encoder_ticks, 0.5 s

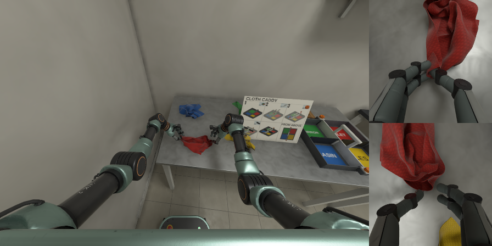R joints 27 2 72 17 -87 6, 603 -196 861, 18 25 -95, 98 -13 16, 23, tips 0 -21 145, 12 19 147, -12 20 147. L joints 42 -8 36 31 -71 -11, 632 23 841, 10 -58 -81, -98 6 -17, 0, tips 0 6 146, 12 -7 147, -12 -7 148. Torso joints 793. Base. Head 0 49. Camera 133 0 1552, 66 0 -75, 0 -100 0
2351,2073,2862,2237,1054,2120,23,0,-21,145,12,19,147,-12,20,147,2523,1961,2460,2401,1241,1926,0,0,6,146,12,-7,147,-12,-7,148,793,0,0,2048,2048,2601

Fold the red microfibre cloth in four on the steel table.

2406,2080,2706,2296,1111,2084,12,0,-15,144,12,13,146,-12,13,146,2522,1961,2463,2401,1240,1927,0,0,-17,133,12,10,138,-12,11,138,793,0,0,2048,2048,2602
